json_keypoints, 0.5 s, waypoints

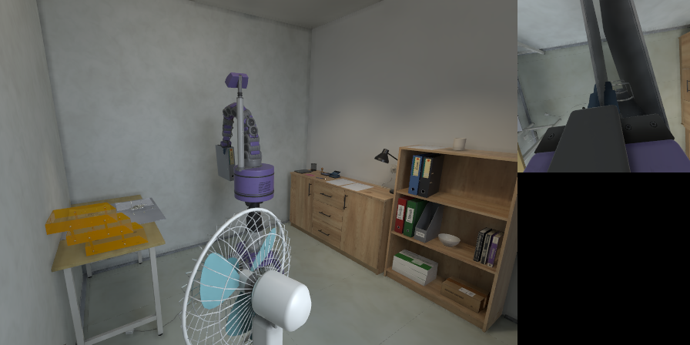R 495 31 313, 39 -7 -92, 0 -100 7, 7. Base. Camera -1786 1101 671, 82 -53 -22, -54 -84 0
{"arm": {"points": [448.3, 38.7, 422.8, 495.4, 44.4, 311.7, 495.3, 17.4, 313.6]}, "base": [0.0, 0.0, 0.000]}

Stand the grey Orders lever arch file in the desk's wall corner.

{"arm": {"points": [451.7, 42.1, 422.5, 499.3, 43.2, 311.9, 499.1, 23.2, 313.4]}, "base": [88.4, 29.1, 0.198]}
